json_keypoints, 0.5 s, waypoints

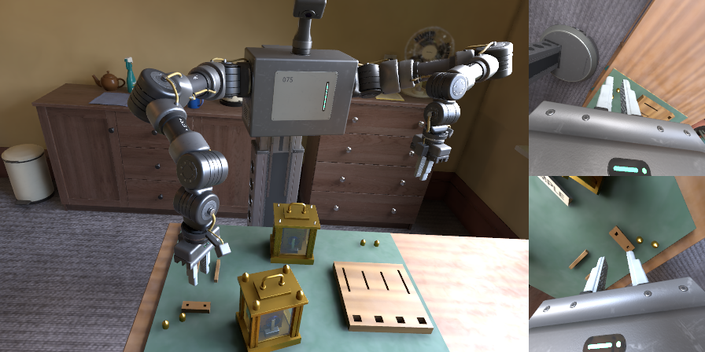R 594 -382 125, -1 0 -100, 75 -66 -1, 34. L 380 340 238, 0 0 -100, 99 17 0, 14. Base. Camera 1220 -406 765, -84 22 -50, 22 97 7
{"right": {"points": [594.8, -382.5, 245.1, 573.3, -364.6, 125.3, 614.0, -400.0, 124.8]}, "left": {"points": [379.8, 340.3, 358.2, 396.6, 343.1, 238.2, 363.0, 337.3, 238.2]}, "base": [0.0, 0.0, 0.000]}

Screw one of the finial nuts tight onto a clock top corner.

{"right": {"points": [640.6, -464.8, 185.1, 615.9, -454.0, 65.1, 665.5, -475.3, 65.1]}, "left": {"points": [380.3, 341.6, 358.4, 396.8, 344.2, 238.3, 363.1, 338.4, 238.5]}}
